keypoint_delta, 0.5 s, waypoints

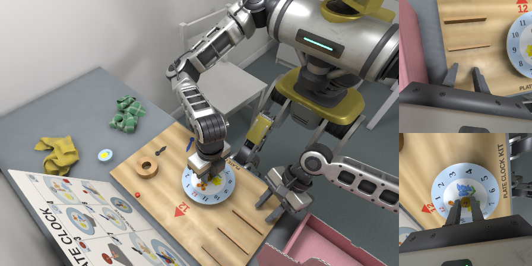R 22 626 361, 0 100 0, 76 0 65, 22. L 174 651 266, -42 88 -22, -46 0 89, 35. Base. Camera 1387, -1 77 64, 100 1 0

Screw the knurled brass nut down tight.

R500500500492500492509500507 L499503500502501500502500500 B500500500
